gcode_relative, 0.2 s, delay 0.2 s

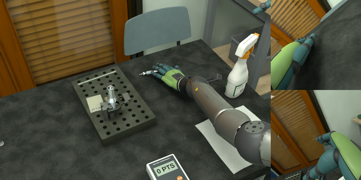R 520 -177 1234, 83 42 -36, 51 -83 21, 96, tips 15 -12 123, 21 106 124, 4 106 125, -13 107 122, -28 104 102. L 723 -131 823, 30 -17 -94, -80 48 -34, 29, tips 56 -104 75, 27 -141 100, 5 -154 101, -18 -145 97, -40 -121 87. Camera 358 642 1643, 41 -59 -70, -84 -54 -3

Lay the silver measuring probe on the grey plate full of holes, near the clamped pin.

T1 G91 G1 X0.0 Y0.1 Z0.0
T2 G91 G1 X-15.0 Y13.2 Z3.7 A0.0 B0.0 C0.0 S28.4
T2 M100 (index) -0.9 -0.6 -0.8
T2 M100 (middle) -0.1 0.8 1.1
T2 M100 (little) 0.1 -2.2 -2.1
